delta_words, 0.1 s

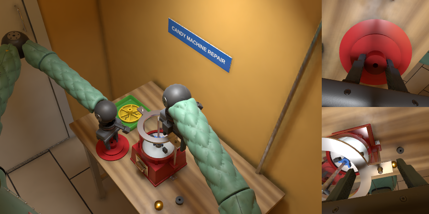R 53 873 667, 0 100 0, 63 0 -77, 82. L -209 1092 813, 0 100 0, -58 1 -82, 39. Base. Camera 1121, 0 73 69, 100 -1 0

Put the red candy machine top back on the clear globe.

R up 12 L right 1 up 10 tipaway 0 close 14 B500500500
